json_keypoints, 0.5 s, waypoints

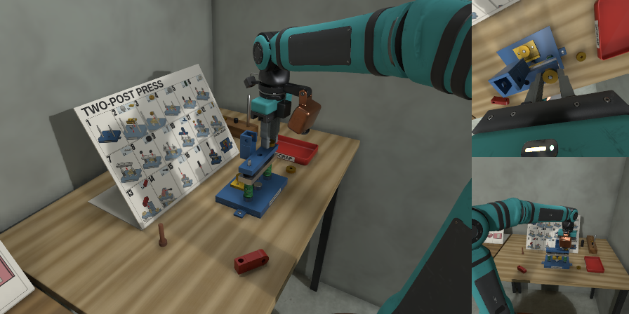R 340 -369 136, 0 0 -100, -42 -91 0, 28. Camera 245 383 530, 20 -84 -51, -97 -24 1
{"arm": {"points": [341.0, -369.6, 256.1, 350.6, -347.4, 136.1, 330.2, -391.4, 136.1]}}

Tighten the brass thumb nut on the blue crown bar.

{"arm": {"points": [341.4, -370.2, 255.8, 341.8, -338.0, 135.9, 340.4, -401.5, 135.7]}}
